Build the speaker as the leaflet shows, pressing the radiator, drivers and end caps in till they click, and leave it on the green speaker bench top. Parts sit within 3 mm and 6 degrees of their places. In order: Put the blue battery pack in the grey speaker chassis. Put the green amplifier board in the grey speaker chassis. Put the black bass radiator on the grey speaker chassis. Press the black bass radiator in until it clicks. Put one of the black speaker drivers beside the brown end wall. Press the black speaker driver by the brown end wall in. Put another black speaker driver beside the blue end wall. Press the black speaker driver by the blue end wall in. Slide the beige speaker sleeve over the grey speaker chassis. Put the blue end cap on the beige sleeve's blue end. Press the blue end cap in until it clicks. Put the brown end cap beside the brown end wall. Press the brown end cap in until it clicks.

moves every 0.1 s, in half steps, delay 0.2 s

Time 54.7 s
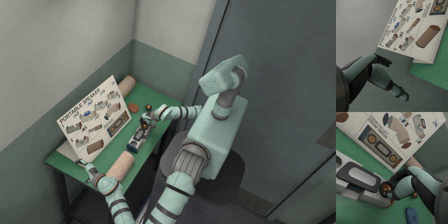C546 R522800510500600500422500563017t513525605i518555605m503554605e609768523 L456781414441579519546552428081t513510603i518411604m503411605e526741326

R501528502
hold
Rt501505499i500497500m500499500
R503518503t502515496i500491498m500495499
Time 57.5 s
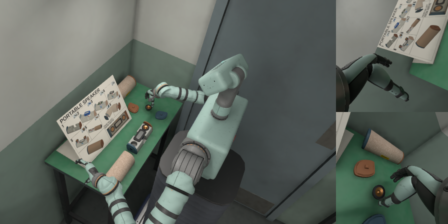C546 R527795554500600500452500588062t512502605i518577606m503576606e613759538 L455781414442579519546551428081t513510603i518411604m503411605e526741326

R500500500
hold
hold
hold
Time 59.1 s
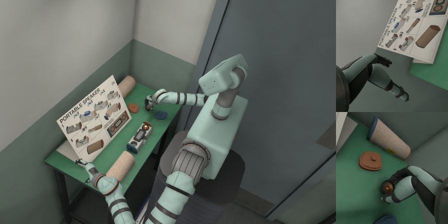C546 R527807554500600500451500587039t512512605i518564606m503563606e614760536 L455781414442579519546551428081t513510603i518411604m503411605e526741326

hold
Rt501515498i499490498m501493499
Rt501514498
hold
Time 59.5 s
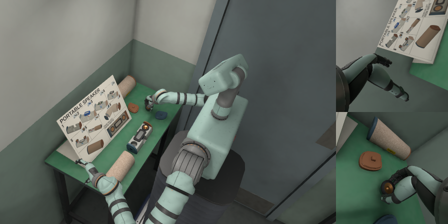C546 R527807554500600500451500587037t513512604i518562605m503561605e614760536 L455781414442579519546551428081t513510603i518411604m503411605e526741326

hold
Rt500510499i500494499m500496499
R503496500
R503494500
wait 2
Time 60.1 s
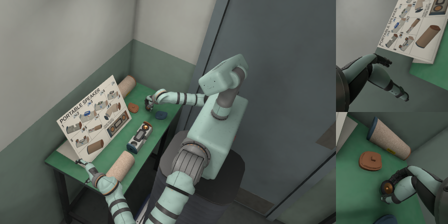C546 R527807554500600500451500587037t513511605i518562605m503561606e614760536 L455781414442579519546551428081t513510603i518411604m503411605e526741326

hold
R501472494
R497446484e494498502
R492434462500496500500
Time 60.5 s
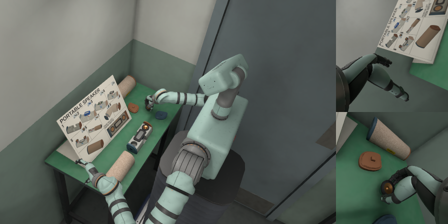C546 R527806554500600500451500587037t513511605i518562605m503560606e614760536 L455781414442579519546551428081t513510603i518411604m503411605e526741326

R487430441500492500500t500512499i500493499m500495499
R486436426500490500500t501514498i500492499
R484446417499488498500t501515497i499491498m500494498e462524467
R479462408499488498500t501515498e458524462
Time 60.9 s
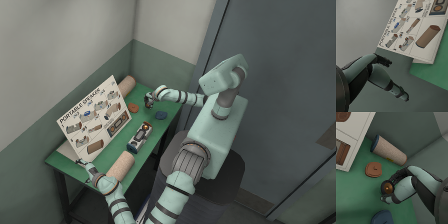C546 R525792544500600500448500585037t513511605i518562605m503560606e611761534 L455781414442579519546551428081t513510603i518411604m503411605e526741326

R478478404500488500500
R480488403500486500500t501514498
R480494403500486500500
R479498403500486500500t500513498i500493499m501496499e463516452
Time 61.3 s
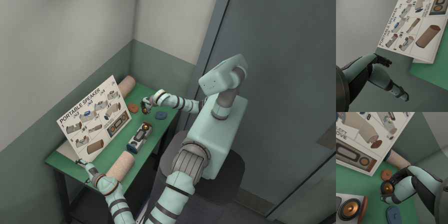C546 R520786524500600500440500580037t513511605i518561605m503560605e603767525 L455781414442579519546551428081t513510603i518411604m503411605e526741326

R478500401498486501500t500514498i500492499m501495499e463512455
R480502403498486501500t500515498e465510454
R480508403499486498500e464506457
R479518408499486498500t501515498
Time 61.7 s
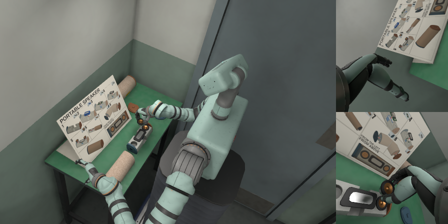C546 R515786502500600500432500573037t513511604i518561605m503560606e595771514 L455781414442579519546551428081t513510603i518411604m503411605e526741326

R480524416498486501500
R486528439498490501500
R492528462498494501500
R499516483
